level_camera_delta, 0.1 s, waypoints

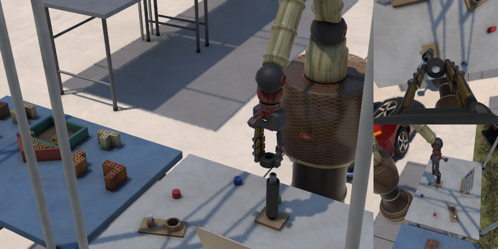R 202 1044 1505, 0 100 0, -75 0 66, 54. Camera 2070, -3 52 86, 100 5 0

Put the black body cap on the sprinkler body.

R503503490500499500492
